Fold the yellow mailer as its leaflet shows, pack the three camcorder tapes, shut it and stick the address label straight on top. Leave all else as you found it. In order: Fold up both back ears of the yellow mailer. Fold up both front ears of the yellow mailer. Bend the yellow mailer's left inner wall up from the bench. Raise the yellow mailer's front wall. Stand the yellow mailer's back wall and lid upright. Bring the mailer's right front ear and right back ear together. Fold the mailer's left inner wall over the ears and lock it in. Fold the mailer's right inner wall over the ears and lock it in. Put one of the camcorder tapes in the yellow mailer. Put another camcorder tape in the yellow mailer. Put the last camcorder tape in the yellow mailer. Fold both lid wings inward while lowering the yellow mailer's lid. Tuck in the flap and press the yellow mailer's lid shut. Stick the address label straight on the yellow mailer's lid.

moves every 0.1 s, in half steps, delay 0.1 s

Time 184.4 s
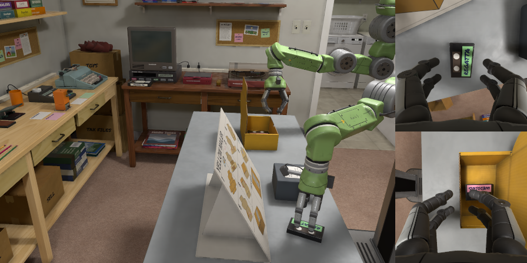C523 R587626600499594466400500503029t518477647i518523646m482523646r482477646e665575626 L579648440500600500545500589080t519547646i518452646m482452646r482548646e640576487

L501538501t500492500i500512500m500512500r500489500
L501532501t500498500i500504500m500504500r500496500
L503524503t500498500i500504500m500504500r500496500
L503512503t500498500i500503500m500503500r500497500
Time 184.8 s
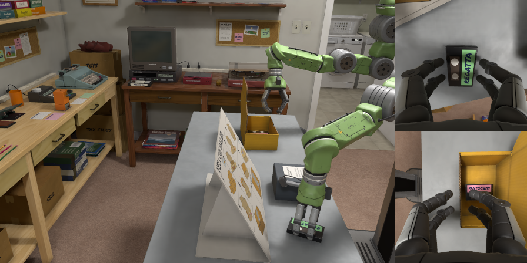C523 R587626600499594466400500503029t518477647i518523646m482523646r482477646e665575626 L579656440500600500545500589067t519543646i518460646m482459646r482541646e640578486

L503502503t500493500i500510500m500510500r500490500
L503498503t500499500i500502500m500502500r500498500
Lt500500501i500498500m500498500r500502500
Lt500502500i500495500r500504500
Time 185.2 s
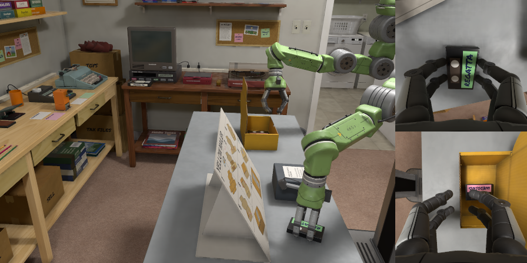C523 R587625600499594466400500502029t518477647i518523646m482523646r482477646e665575626 L579656440500600500545500589062t519540647i518462646m482462646r482538646e640578486

L503498503500498500500t500497500i500503500m500503500r500497500
Lt500495499r500495500
Lt500495500
Lt500495500i500505500m500505500r500495500
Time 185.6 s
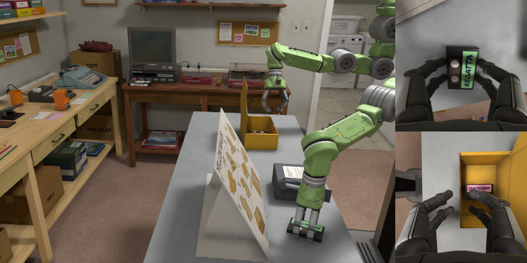C523 R587626600499594466400500502029t518477647i518523646m482523646r482477646e665575626 L579656440500600500544500590054t519535646i518466646m482465646r482535647e639578486

Lt500497500i500505500m500506500r500494500
Lt500490498i500516497m500516497r500485497
Lt500484496i500525494m500525494r500476494
Lt500482496i500526493m500526493r500474493
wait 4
L504496501
hold
hold
hold
R501498525500506500500e496510507 L503466503500502500500
R497498551500512500500e498508517 L503434503500508500500e500490500
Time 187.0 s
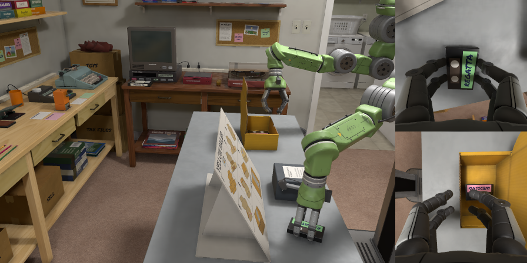C523 R587625601499594466400500503029t518477647i518523646m482523646r482477646e665576626 L579656440500600500544500590053t519535646i518467646m482466646r482534646e640577486

R496498577500516500500 L503402505499526501500
R497500591500520500500 L505392515500544500500
R495500595500522500500 L500396543500552500500
R494500594501520501500 L498418574500554500500
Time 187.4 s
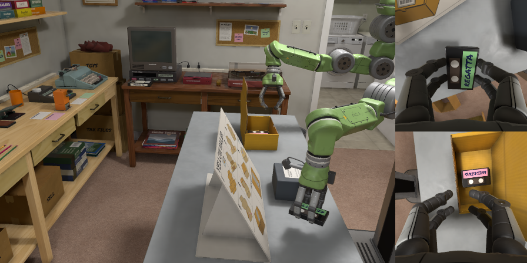C523 R585625617495594466401500516029t518477647i518523646m482523646r482477646e665576633 L579636442499600499563501577053t519535646i518467646m482466646r482534646e642574490

R495498581501518501500 L496454601500554497500
R498498562500514500500 L495482616500554497500
R499498534500508500500 L494498621501554499500
L495500622501554499500
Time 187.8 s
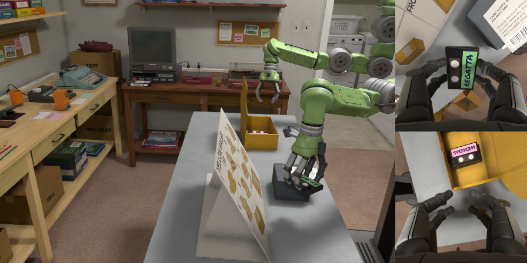C523 R584625632491594467404500527029t518477647i518523646m482523646r482477646e665575637 L578628463499600498588501547053t519535646i518467646m482466646r482534646e646578503

L495500622501554499500
L495500622501552499500
L494500624501554499500
L494500624501554499500
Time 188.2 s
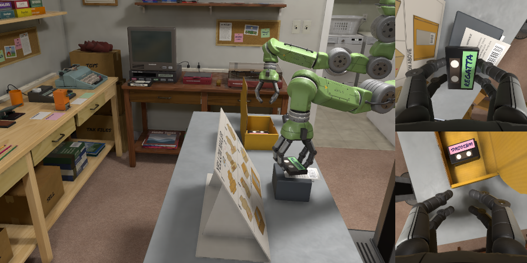C523 R584625633490594467404500528029t518477647i518523646m482523646r482477646e665575637 L577628488499600498600501510053t519535646i518467646m482466646r482534646e649581515

L494500624501554499500
L495500622501552499500
L495500622501552499500
L495498619503552500500e493506544
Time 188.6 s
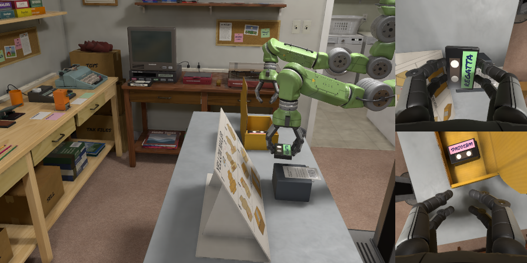C523 R584625633490594467404500528029t518477647i518523646m482523646r482477646e665575637 L575628515500600498596500470053t519535646i518467646m482466646r482534646e650582526

Re497502500 L495498619503554500500e488508543
L494498618501554499500
L494498618501552499500
L495500619501552499500
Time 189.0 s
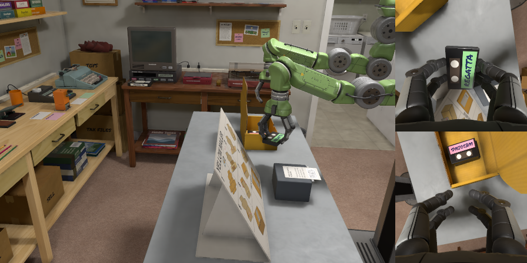C523 R584625633490594467404500528029t518477647i518523646m482523646r482477646e665576637 L574628540500600499576499435053t519535646i518467646m482466646r482534646e648583535

L495500619501552501500
L495498619501552501500
L497498618501552501500
L495498616503552500500
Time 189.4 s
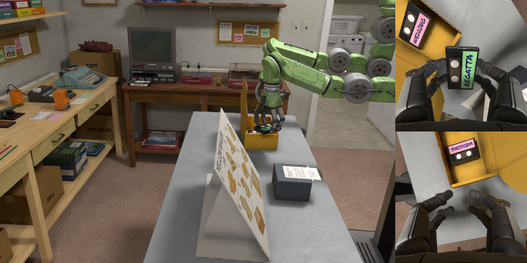C523 R584625633490594467404500528029t518477647i518523646m482523646r482477646e665576637 L572628566500600499546499411053t519535646i518467646m482466646r482534646e644582546

L494500618501552499500
L495500614500552500500
L498508592501544501500
L499514564503534503500
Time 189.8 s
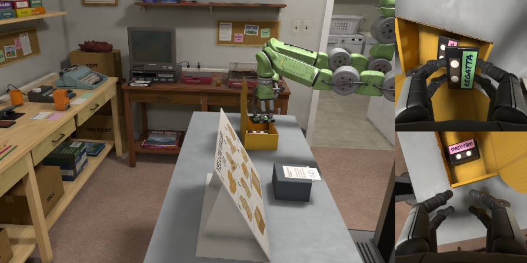C523 R584625633490594467404500528029t518477647i518523646m482523646r482477646e665576637 L571629591501600499509499400053t519535646i518467646m482466646r482534646e639578559

L500510530501518501500
L502502507501506501500
R503498497
hold
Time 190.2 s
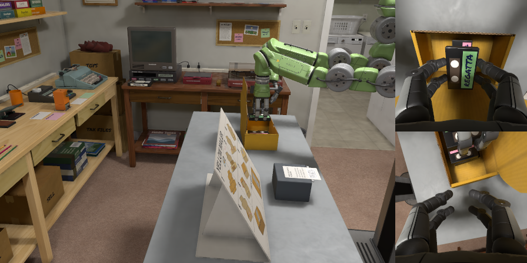C523 R584625633490594467404500528029t518477647i518523646m482523646r482477646e665576637 L571631597500600499497499400053t519535646i518467646m482466646r482534646e638578561

hold
hold
L501498496
R503498497
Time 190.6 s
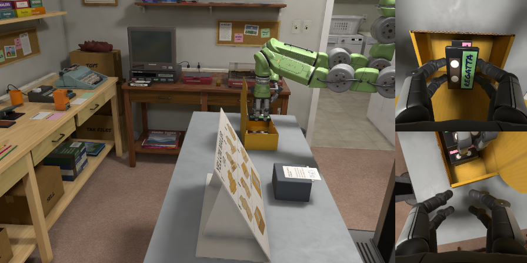C523 R584625633490594467404500528029t518477647i518523646m482523646r482477646e665576637 L570631597500600499497499400053t519535646i518467646m482466646r482534646e638578561

R501498496 L501498496
hold
hold
hold
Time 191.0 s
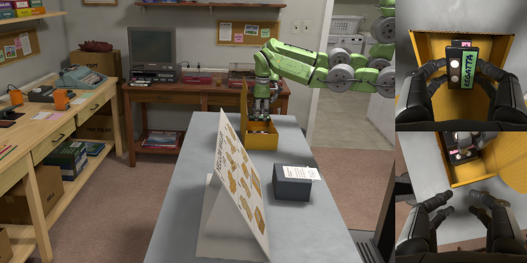C523 R584625633490594467404500528029t518477647i518523646m482523646r482477646e665576637 L570631597500600499497499400053t519535646i518467646m482466646r482534646e638578561

L501516499e499496499
L501534499
L503550497
L503556500
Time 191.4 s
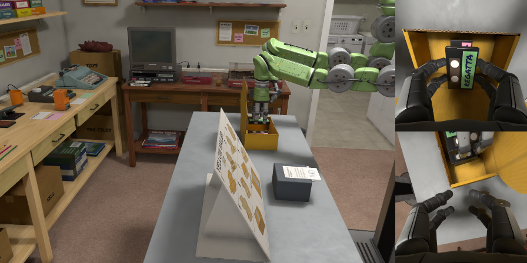C523 R584625633490594467404500528029t518477647i518523646m482523646r482477646e665575637 L570638597500600499497499400053t519535646i518467646m482466646r482534646e638580560

L501552499
L503540497
L503528497
L504518498
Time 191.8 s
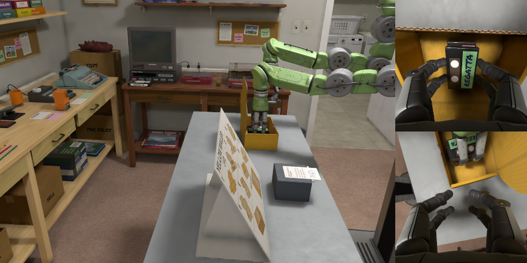C523 R583625633490594467404500528029t518477647i518523646m482523646r482477646e665575637 L570647597500600499497499400053t519535646i518467646m482466646r482534646e638583560

hold
L504502498t500487498i500519496m500519496r500481496
L503502497t500496499i500507499m500507499r500493499
Lt500501500i500499500m500499500r500501500
Lt500501500i500499500m500499500r500501500
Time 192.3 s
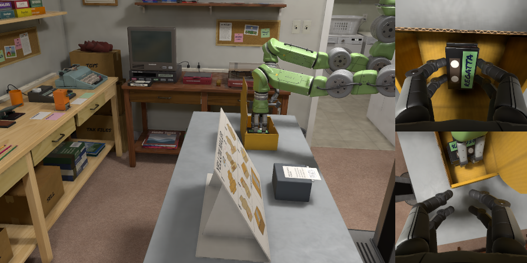C523 R584625633490594467404500528029t518477647i518523646m482523646r482477646e665575637 L570648597500600500497500400056t519536646i518465646m482465646r482536647e638584560

Lt500501500i500498500m500498500r500501500
Lt500502500i500498500m500498500r500502500
Lt500506500i500494500m500494500r500506500
Lt500508500i500491500m500492500r500508500
Lt500506500i500493500
